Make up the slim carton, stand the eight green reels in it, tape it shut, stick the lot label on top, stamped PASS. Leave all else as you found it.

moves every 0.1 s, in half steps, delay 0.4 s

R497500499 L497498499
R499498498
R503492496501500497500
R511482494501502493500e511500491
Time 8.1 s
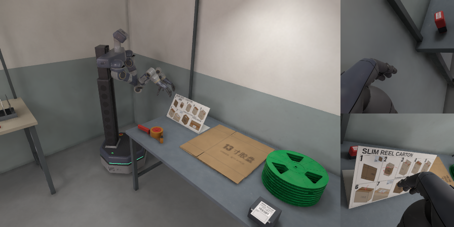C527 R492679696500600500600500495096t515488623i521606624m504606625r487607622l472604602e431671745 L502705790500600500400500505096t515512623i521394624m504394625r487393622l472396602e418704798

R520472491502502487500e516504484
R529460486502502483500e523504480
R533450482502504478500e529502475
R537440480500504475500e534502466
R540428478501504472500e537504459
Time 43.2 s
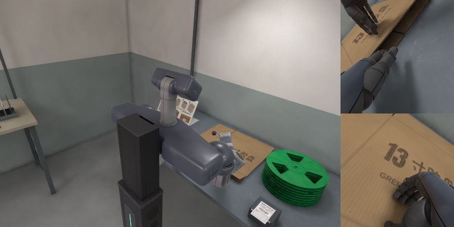C527 R604734552482598502573511568042t515518624i521576625m504575625r488576621l472578610e585667456 L548745532508600503406509468030t556396574i527356597m504346601r483357599l460377585e466706468

L499516498m500501502l499500500
Rm499498502 Ll501500500
Lm500504505
Rm499499502 Li499501502r499501501l500501500
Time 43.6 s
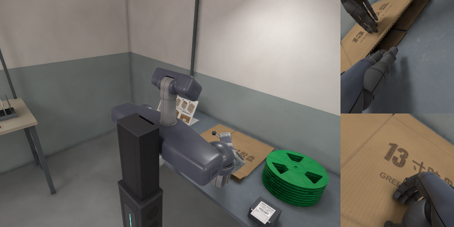C527 R604734552482598502573511568042t515518624i521576625m504575625r488576621l472578610e585667456 L550748534509599504406510468030t556396574i527356596m504345599r483355597l460377585e469706470

Lm500505506l500501500
R496516489t500494500i500506500m500506502r500506500l500506500 Lm500505507l500501500
R496506489m500508502 Li499503503m500506507r499501501l499497496
R496488489m500509501 L498508496i499504504l499496495
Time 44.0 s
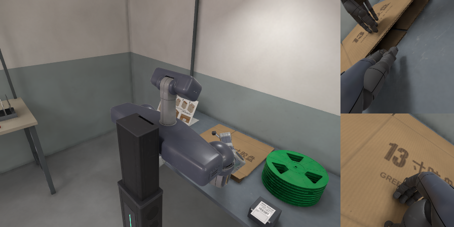C527 R604734552482598502573511568042t515518624i521576625m504574625r488576621l472578610e585667456 L550749534511599505406512468031t556396574i527356596m505343598r483354596l461379588e468706469

R498464488498502501500m500508501e525496484 Li500503503m499505506r499501501
R498444480503500496500m500503499e540500469 Li500501500m499506507
R493446458507500487500m500499499 Lm499507508
R489460438508500482500 Lm499508508
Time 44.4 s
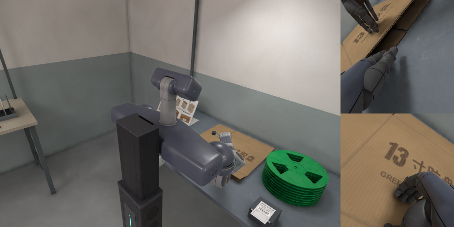C527 R603733551481598501573513567053t515513624i521581625m504581627r488582621l472584610e586667455 L551748534511599505406512468031t556396574i527357597m505344599r482355597l461380589e468706469

R486470421512500475500 Li500502502m499508509
R483476411513500470500
R481480403515500469500e518548404 Lm500509509
R481480399516498466500e508546402 Li500502502
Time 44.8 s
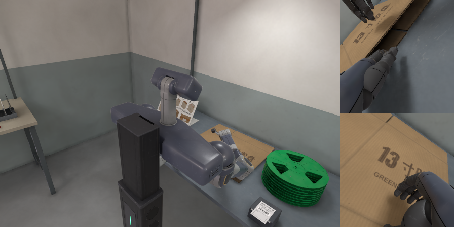C527 R602723543490599505574504567055t515512624i521582625m504583626r488582621l472584610e596671443 L551748534511599505406512468030t556396574i527357596m504345600r482355598l461380589e468706469

R483494407519500464500e491550405 Lm500509509
R484512422524504464500e474550412
R488530441528506464500e464546422 Li500501502m500509510
R489544456529506466500e461540437
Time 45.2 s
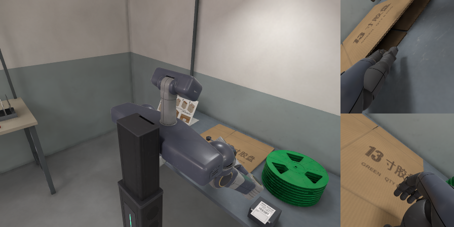C527 R599718523514598517571478566055t515512624i521582625m504582626r488582621l472584610e600682422 L551748534511599505406512468030t556396574i527358597m504345600r482356598l461380589e468706469

R494548473525504470500 Li500502503
R502546487518502479500t500502500i500498500m500497500r500498500l500499500 Li500500501m500510511
R512536505509502488500t500504500m500499499l500498500 Lr500499499
R520526516t500501500m500498500l500500499 Li500499500m500511511
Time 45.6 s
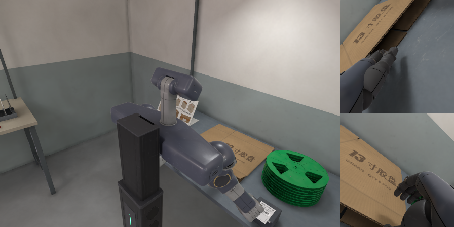C527 R598722510540585535564447556055t515512624i521582625m504582626r488582621l472584610e593692405 L551748534511599505406512468030t556396574i527357597m504345600r482356598l461380589e468706469

R525514525500500500500l500499500 Li500503503
R529506528t500502500i500498500m500498500r500498500l500499500 Li500504504
R525502525500498500500t500504500i500495500m500495500r500495500l500494500 Li500499498
R521498521m500495500l500496500
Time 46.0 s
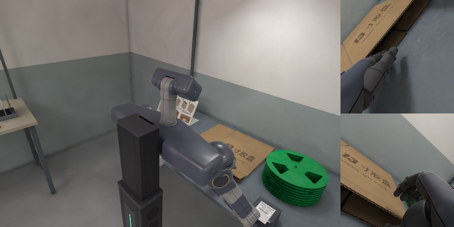C527 R600730510549577541558436550051t515514624i521580625m504581625r488581621l472583610e590694403 L551748534511599505406512468030t556396574i527357598m504345601r482355598l461380588e468706469

R515496515500496500500t500504500i500495500m500495500r500495500l500496500
R512494509t500499500i500495500m500495500r500495500l500495500 Li500498496
R512492509502496499500i500495500m500495500 Li500498496m499510510
R512494509502496499500i500495500m500495500r500496500l500495500e515488506 Li500498496
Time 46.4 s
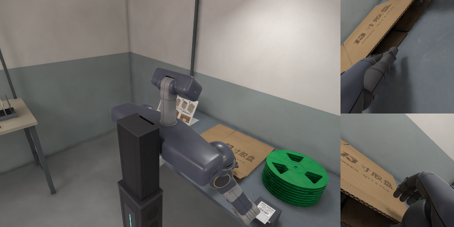C527 R606731516548577542558436550044t515517624i521576625m504576625r488576621l472579609e591693408 L551748534512599505406513468029t556396574i527358599m504347602r482355598l461380588e468706469

R509494509499496498500t500501500i500495500m500495500r500496500l500495500 Li500498496
R507496505i500495500m500495500r500496500l500495500 Li501498496m500511511
R506496503t500502500i500495500m500495500r500496500l500495500 Li501499496
R505496502500500500500i500495500m500495500r500496500l500495500 Li501498495m501511512
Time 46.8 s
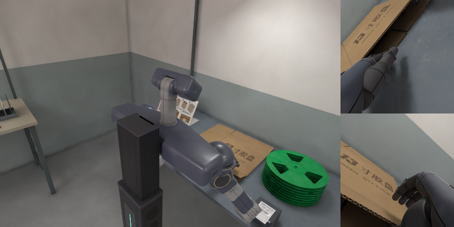C527 R608730518547577544556436552042t515513624i521570625m504570625r488571621l472573609e593691409 L551748534511599505406512468029t556396574i526357598m504346601r482355597l461379588e469706469

Ri500495500m500495500r500496500l500495500 Li501499497m501512512
Ri500495500m500495500r500496500l500495500 Li500500501
Ri500495500m500495500r500496500l500495500 Li500502504m502512512
Ri500495500m500495500r500496500l500495500 Li500501503m502513513
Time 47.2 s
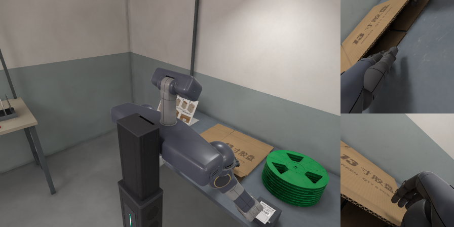C527 R609730519547577544556436553038t515511624i521564625m504564625r488566621l472567609e594690409 L551748534511599505406512468030t556396574i527356596m503345600r482355597l461379588e469706469

Ri500495500m500495500r500496500l501494500
Ri500495500m500495500r500496500l501494500
Ri500495500m500494500r500496500l500494500 Li500499499m502514513
Rt500508500i500499499m500499499r500491500l500495500 Li500499498
